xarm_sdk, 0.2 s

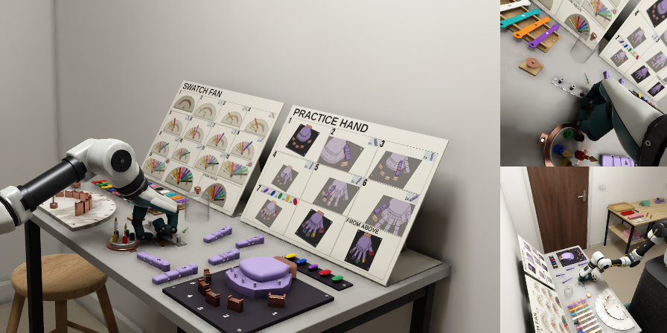R 499 -324 -2, 0 0 -100, 99 -11 0, 2, tips 18 35 106, 18 59 108, 6 44 74, -10 40 66, -21 39 59. Base. Camera -200 -1371 509, 65 71 -26, 75 -66 5
arm.set_servo_cartesian([499.4, -324.1, -1.9, -179.9, -0.2, 83.8])
arm.set_gripper_position(14)
arm.move_thumb(17.5, 34.7, 106.5)
arm.move_index(18.4, 59.0, 107.6)
arm.move_middle(6.2, 43.5, 74.4)
arm.move_ring(-9.9, 40.1, 66.0)
arm.move_little(-21.4, 39.2, 59.5)
base.move(0.0, 0.0, 0.0)

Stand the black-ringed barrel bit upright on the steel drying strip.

arm.set_servo_cartesian([500.1, -324.0, -3.9, -179.9, -0.2, 83.7])
arm.set_gripper_position(18)
arm.move_index(18.4, 59.5, 107.7)
arm.move_middle(5.9, 43.6, 74.5)
arm.move_ring(-9.9, 40.4, 65.7)
arm.move_little(-20.4, 39.2, 59.6)
base.move(-0.1, 0.0, 0.0)
